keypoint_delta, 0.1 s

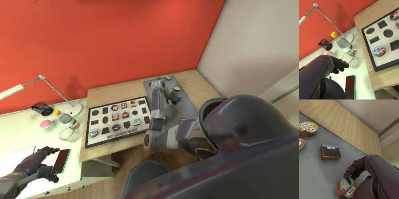R 169 621 456, 3 100 0, 99 -3 12, 34, tips 15 21 124, 24 70 125, 6 70 125, -9 40 63, -21 39 57. L -385 486 43, 0 100 0, 51 0 -86, 96, tips 15 12 123, 21 -106 124, 4 -106 125, -13 -107 122, -28 -104 102. Base. Head -31 52. Camera 673, 0 79 62, 100 0 0

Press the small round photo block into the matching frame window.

R476485493513500501483501502t504538486i497479494m499482493r500500497l501501498 L500500500
